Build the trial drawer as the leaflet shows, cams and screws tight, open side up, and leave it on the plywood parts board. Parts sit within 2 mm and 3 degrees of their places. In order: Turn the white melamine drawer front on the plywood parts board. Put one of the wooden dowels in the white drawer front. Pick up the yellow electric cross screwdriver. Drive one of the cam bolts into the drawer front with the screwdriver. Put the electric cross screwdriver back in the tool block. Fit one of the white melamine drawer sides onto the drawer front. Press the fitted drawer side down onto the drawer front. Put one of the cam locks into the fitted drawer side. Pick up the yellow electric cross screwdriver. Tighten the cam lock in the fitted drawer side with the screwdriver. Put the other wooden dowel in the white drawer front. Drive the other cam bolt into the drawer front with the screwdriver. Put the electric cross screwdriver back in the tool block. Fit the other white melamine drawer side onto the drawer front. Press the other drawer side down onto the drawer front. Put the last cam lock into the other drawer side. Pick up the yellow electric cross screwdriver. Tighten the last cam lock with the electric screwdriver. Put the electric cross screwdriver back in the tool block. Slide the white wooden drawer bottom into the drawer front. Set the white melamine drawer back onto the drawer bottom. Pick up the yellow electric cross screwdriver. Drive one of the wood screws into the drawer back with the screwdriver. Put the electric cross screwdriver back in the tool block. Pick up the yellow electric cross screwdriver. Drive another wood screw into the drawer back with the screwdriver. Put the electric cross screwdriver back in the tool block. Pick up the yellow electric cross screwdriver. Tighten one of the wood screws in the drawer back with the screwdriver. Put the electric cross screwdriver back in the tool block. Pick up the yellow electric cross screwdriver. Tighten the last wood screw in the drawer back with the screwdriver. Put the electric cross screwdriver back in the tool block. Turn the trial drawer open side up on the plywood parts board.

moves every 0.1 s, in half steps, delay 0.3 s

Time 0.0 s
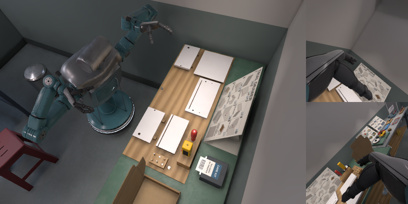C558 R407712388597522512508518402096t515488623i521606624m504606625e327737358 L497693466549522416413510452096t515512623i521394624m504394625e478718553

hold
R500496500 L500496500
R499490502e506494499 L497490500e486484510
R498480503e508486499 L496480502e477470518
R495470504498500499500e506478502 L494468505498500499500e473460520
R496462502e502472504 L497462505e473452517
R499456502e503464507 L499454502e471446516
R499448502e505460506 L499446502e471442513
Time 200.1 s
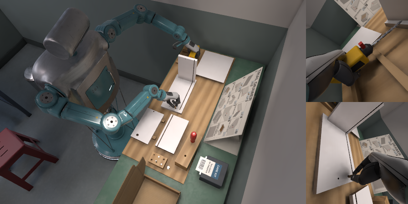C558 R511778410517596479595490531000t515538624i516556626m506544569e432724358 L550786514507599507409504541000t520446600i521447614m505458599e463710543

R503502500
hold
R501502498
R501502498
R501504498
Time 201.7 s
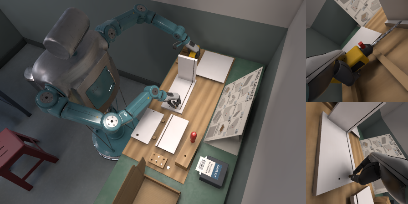C558 R511780410517596479595490531000t515538624i516556626m506544569e432724358 L550786514507599507409504541000t520446600i521447614m505458599e463710543

R500498500t500497500i500502500
R500488500t500495500i499506500m500500501
R500472500503500502500t500491500i499509500m500500502e506480492
R502450497516500516500t500493500i499507500e510464485
R503434495526498529500m500500502e514450483
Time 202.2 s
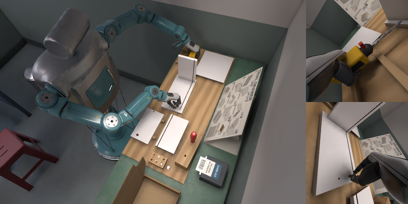C558 R512780410516596479595491531000t515536624i516558626m506544568e432724358 L550786514507599507409504541000t520446600i521447614m505458599e463710543

R504450498521498522500i500501500m500500502e510462490
Rm500500502e504484498
Rm500500502
Rm500500502
Rm500500502
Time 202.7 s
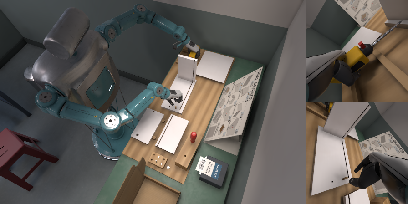C558 R512768409503600492595500531013t515528624i515566626m506544571e434716355 L550786514507599507409504541000t520446600i521447614m505458599e463710543

Rt500496501i500506501m500500505
Rt500484502i500519502m499504522
Rt500470501i502530501m498525543
Rt500466498i506531498m497549546
Rt500474496i506522496m501558530
Ri507511497m502538510
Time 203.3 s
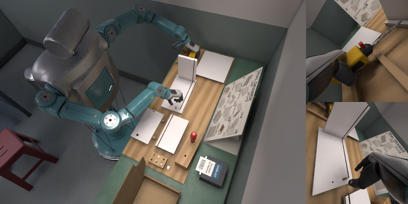C558 R512768410502600493595500531027t515519626i515578628m506544586e434715356 L550786514507599507409504541000t520446600i521447614m505458599e463710543

Rm503521500
Rm501508499
hold
Rt500504501i500501500m500499500
R498502499t500511502i500497500m500495500
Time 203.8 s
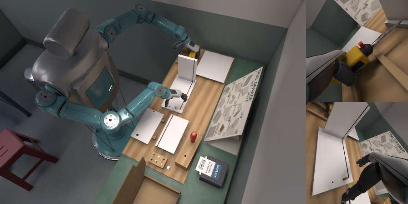C558 R512768410502600493595500531096t515488623i523603625m506603625e434715356 L550786514507599507409504541000t520446600i521447614m505458599e463710543

R498506499
R500508500t500508501i500496500m500495500
R500504500t500505500i500496500m500495500
Rt500504500i500495500m500495500
Rt500504500i500496500m500495500
Rt500505500i500496500m500495500
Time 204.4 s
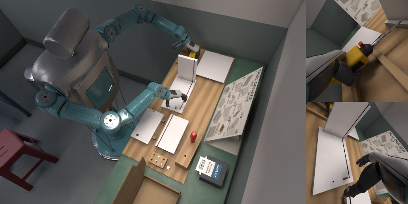C558 R512769410502600493595500531087t515498625i524599625m506601625e434716356 L550786514507599507409504541000t520446600i521447614m505458599e463710543

Rt500505500i500496500m500495500
Rt500504500i500496500m500495500
Rt500504500i500496500m500495500
Rt500504500i500496500m500495500
Rt500504500i500496500m500495500
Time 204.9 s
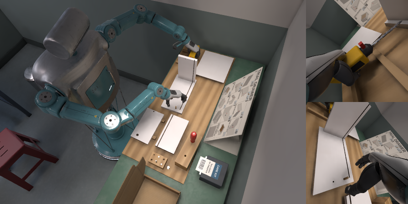C558 R512769410502600493595500531074t515505624i524592626m506593625e434716356 L550786514507599507409504541000t520446600i521447614m505458599e463710543

Rt500504500i500496500m500495500
Rt500504500i500496500m500495500
Rt500504500i500496500m500495500
Rt500504500i500495500m500495500
Rt500503500i500496500m500495500
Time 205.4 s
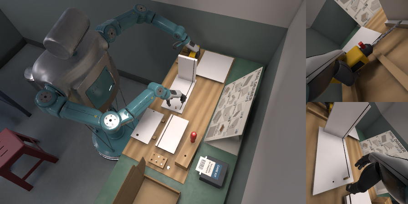C558 R512769410502600493595500531061t515510624i523586626m506586625e434716356 L550786514507599507409504541000t520446600i521447614m505458599e463710543

Rt500503500i500495500m500495500
Rt500503500i500495500m500495500
Rt500504500i500495500m500495500
Rt500504500i500495500m500495500
Rt500504500i500495500m500495500
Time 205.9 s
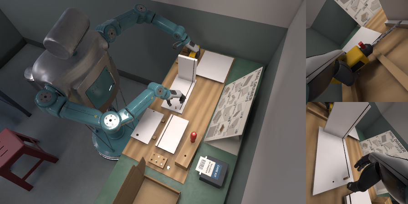C558 R512769410502600493595500531050t515515624i523580626m506578625e434716356 L550786514507599507409504541000t520446600i521447614m505458599e463710543

Rt500504500i500495500m500495500
Rt500504500i500495500m500495500
Rt500504500i500494500m500495500
Rt500505500i500494500m500495500
Rt500505500i500494500m500495500
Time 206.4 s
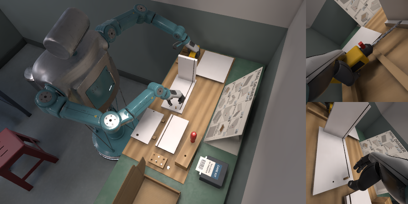C558 R512769410502600493595500531037t515520625i523572626m506571625e434716356 L550786514507599507409504541000t520446600i521447614m505458599e463710543

Rt500505500i500494500m500495500
R500508500t500505500i500494500m500495500
R500516500t500505500i500494500m500495500
R500516500t500505500i500494500m500495500
Rt500505500i500494500m500495500
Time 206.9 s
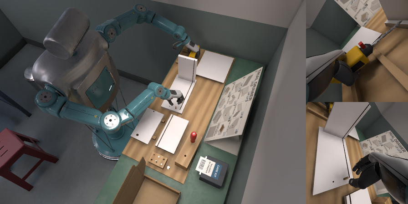C558 R512769410502600493595500531022t515527625i523564626m506563625e434716356 L550786514507599507409504541000t520446600i521447614m505458599e463710543

Rt500505500i500494500m500495500
Rt500505500i500494500m500495500
Rt500506500m500495500
Rt500506500i500497499
Rt500506500
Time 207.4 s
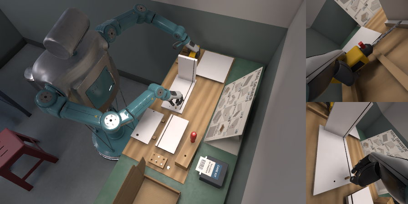C558 R512772410502600493595500531007t515534625i524555626m506556625e434717356 L550786514507599507409504541000t520446600i521447614m505458599e463710543

Rt500503499i500498499m500498499
Rt501516494i498492497m500492496
Rt504530484i495484493m499485491
Rt504531483i495484492m498485491
Rt503522489i496489495m499490494
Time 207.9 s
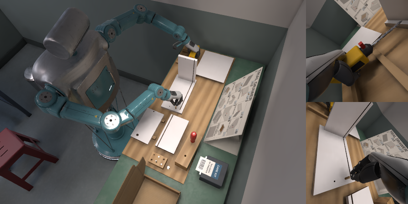C558 R512772410502600493595500531000t515541625i524551625m506551625e434717356 L550786514507599507409504541000t520446600i521447614m505458599e463710543

Rt501510495i496495498m500496498
Rt500502499i498498500m500501501
Rt500494501i500501500m502504502
Rt499495501
Rm500504502
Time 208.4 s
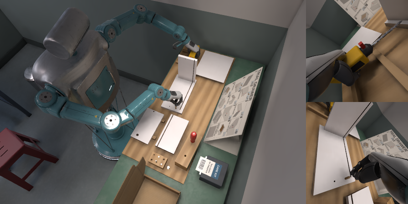C558 R512772410502600493595500531000t515548621i525548625m504545622e434717356 L550786514507599507409504541000t520446600i521447614m505458599e463710543

Rt499496501i500499500
hold
Rt499496500i499499500
R497508500
R498518499i499500500
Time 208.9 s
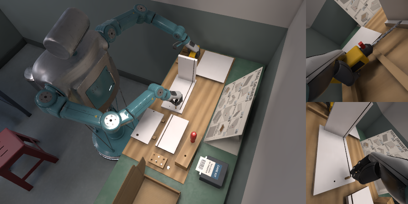C558 R512772410502600493595500531000t516546622i526551625m505547623e434717356 L550786514507599507409504541000t520446600i521447614m505458599e463710543

R498522499m499504502
R500518500t499497501
R500514500t499497501
R500512500i500499500
R500512500t501510496i498494497m500495497
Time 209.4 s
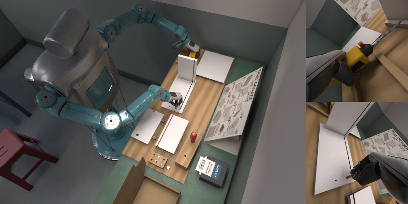C558 R511775409502600493595500531000t516544621i525551626m505547624e433719357 L550786514507599507409504541000t520446600i521447614m505458599e463710543

R500512500t504527486i495485493m499486491
R500514500t507538475i493479488m499480486
R500516500t506533480i495485491m498484489
R499520502t506537476i493484490m495483489
R499524502i494481489m496483488
